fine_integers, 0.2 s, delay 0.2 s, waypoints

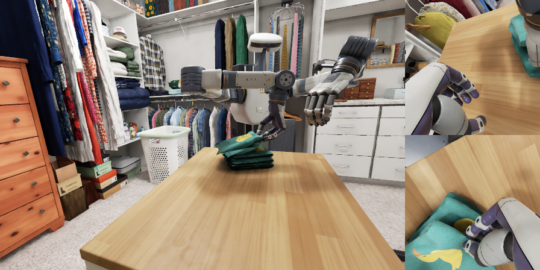R 388 -257 105, -22 -71 -67, 20 64 -74, 0, tips 16 42 123, 22 54 127, 3 49 126, -13 47 122, -27 49 109. L 574 -183 184, 0 0 -100, 3 100 0, 28, tips 15 -26 124, 21 -69 126, 4 -69 125, -12 -68 121, -28 -71 109. Base. Camera 964 -697 282, -92 33 -22, 35 94 -5
38758,-25693,10458,-4259,-27300,12153,0,1616,4171,12327,2167,5429,12678,348,4850,12596,-1267,4719,12164,-2731,4889,10899,57442,-18265,18448,-433,-31403,-35,2809,1538,-2555,12425,2082,-6858,12554,387,-6870,12529,-1243,-6850,12140,-2759,-7074,10919,0,0,0

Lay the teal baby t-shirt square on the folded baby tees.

39062,-25095,10235,-4248,-27211,12312,0,2133,8129,9761,1833,2454,11154,565,3498,11747,-1249,4755,12122,-2725,5009,10919,58265,-16795,18679,-433,-31403,-35,2809,1530,-2560,12427,2105,-7006,12464,384,-6866,12532,-1241,-6856,12137,-2755,-7042,10877,1,0,3
